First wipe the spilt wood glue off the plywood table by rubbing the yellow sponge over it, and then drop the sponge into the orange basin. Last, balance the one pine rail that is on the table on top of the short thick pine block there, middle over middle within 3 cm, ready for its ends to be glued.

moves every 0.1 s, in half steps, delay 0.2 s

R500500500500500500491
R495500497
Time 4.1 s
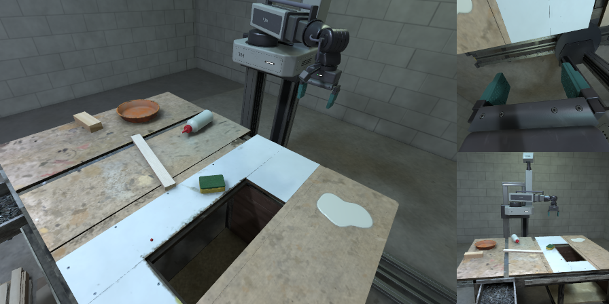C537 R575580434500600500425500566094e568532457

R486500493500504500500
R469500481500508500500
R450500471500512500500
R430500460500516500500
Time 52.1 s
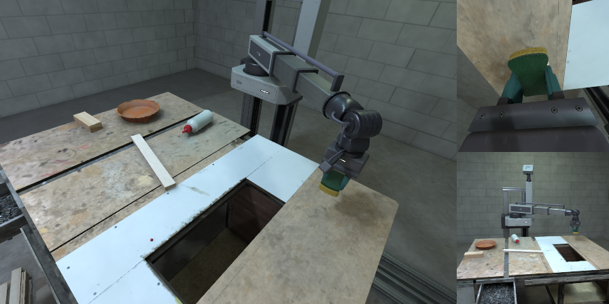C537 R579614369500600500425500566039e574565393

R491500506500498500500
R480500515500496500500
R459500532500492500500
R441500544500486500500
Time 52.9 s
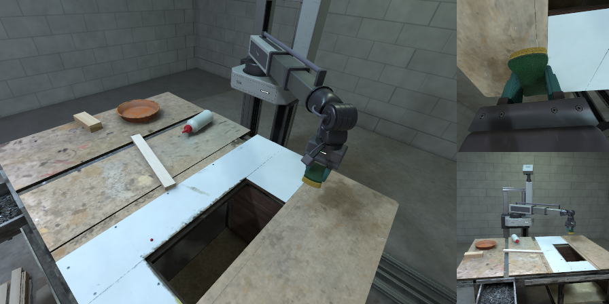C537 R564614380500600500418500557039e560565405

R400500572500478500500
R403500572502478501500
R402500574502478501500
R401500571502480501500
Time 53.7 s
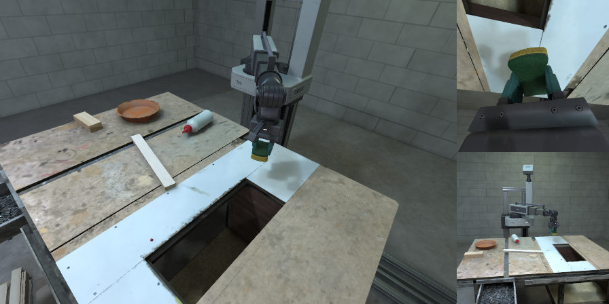C537 R526614408500600499405501532039e528565433

R401500571502478501500
R401500571499480502500
R398500571502480501500
R400500572502480501500
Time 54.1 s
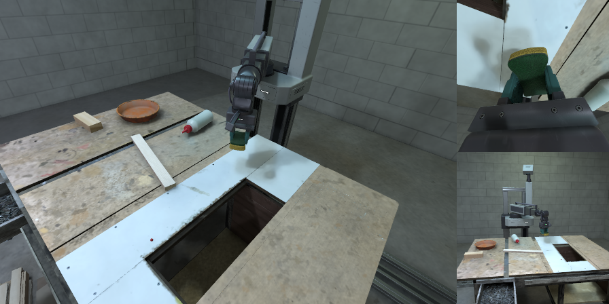C537 R505614423501600499401501517039e513565446

R400500572502478501500
R400500572499478502500
R401500571499478502500
R401500571501480503500
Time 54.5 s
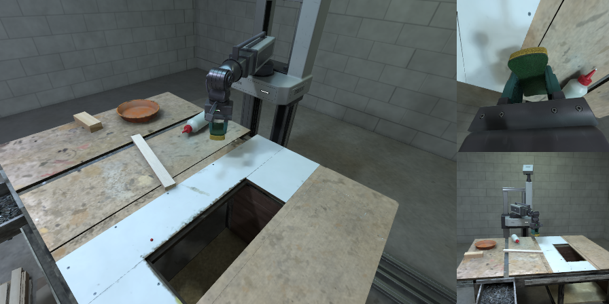C537 R488614435501600500400501504039e499565458

R400500570502480501500
R400500570502480501500
R400500570502478501500
R398500571501478503500
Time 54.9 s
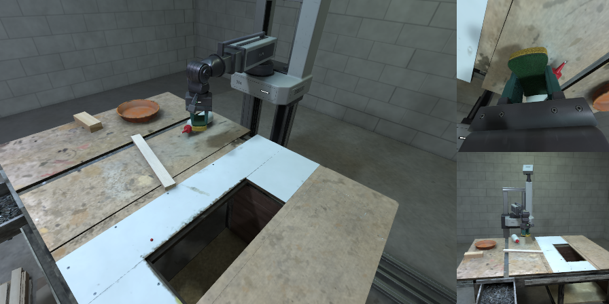C537 R470614449501600499400501490039e484565469

R398500571501478503500
R401500571502480501500
R398500571502480501500
R398500571502480501500
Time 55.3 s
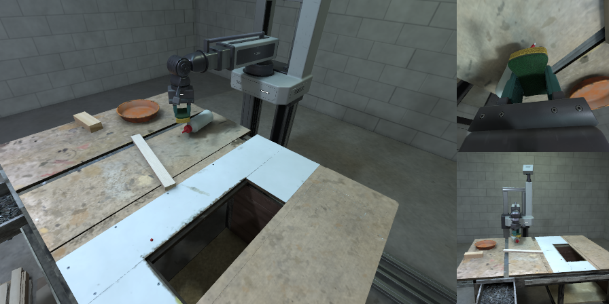C537 R451614463501600499403500476039e469565480

R398500571502478501500
R398500571502478501500
R400500570501480503500
R400500570501480503500
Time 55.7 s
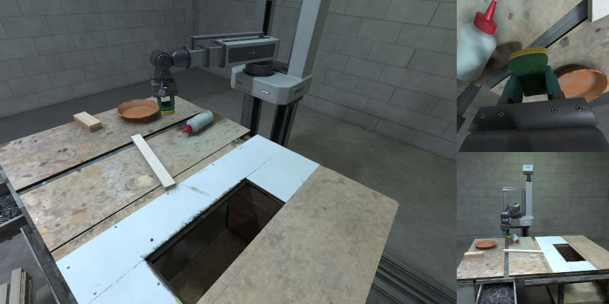C537 R432614476501600500407501462039e453565490

R398500571502480501500
R400500570500478500500
R408500564500480500500
R420500554502484501500
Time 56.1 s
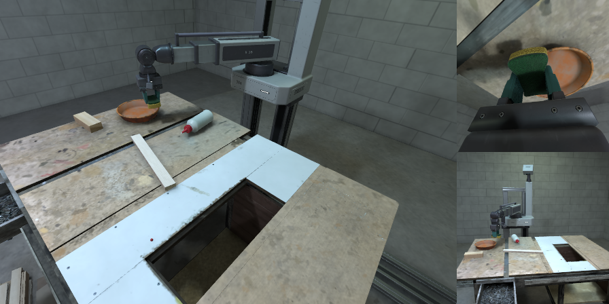C537 R413614490501600500413500450039e436565500

R441500540502490501500
R460500526502492501500
hold
R492500504
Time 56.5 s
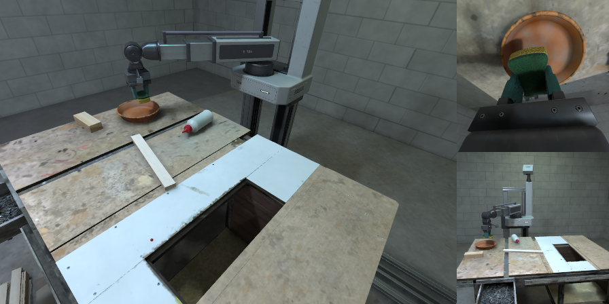C537 R401614499501600500418500443039e425565507

hold
hold
hold
hold
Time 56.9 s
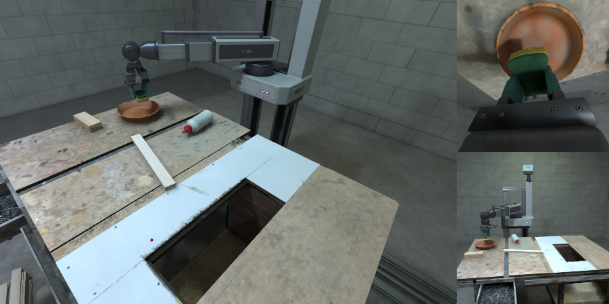C537 R400614499500600500419500442039e424565507

hold
hold
hold
R500510500e500510500
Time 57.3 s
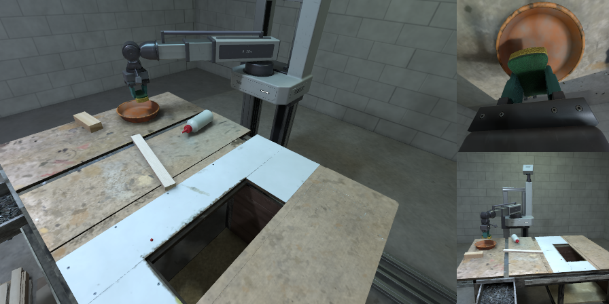C537 R400614499500600500418500442039e424565507

R500526500e502526501
R500546500e502542501
R500558500e502550501
R500564500e502552501
